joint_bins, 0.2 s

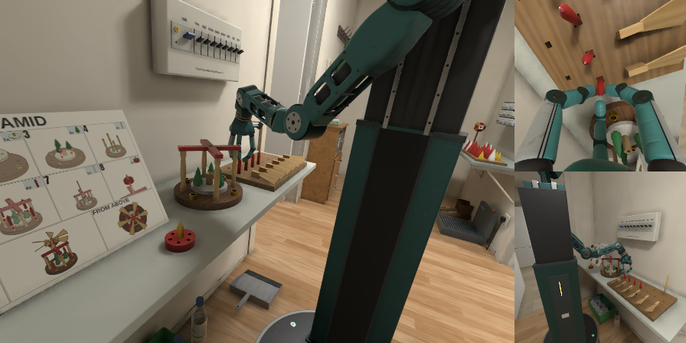R joints 102 33 74 -17 -70 -155, -58 -524 846, 0 0 -100, 60 80 0, 21, tips 0 -18 152, 16 9 153, -16 9 153. Torso joints 667. Base. Camera 623 119 1112, -74 -59 -32, -65 75 9

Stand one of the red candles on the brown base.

127 128 118 125 136 131 18 128 130 125 124 126 124 132 126 124 128 128 128 128
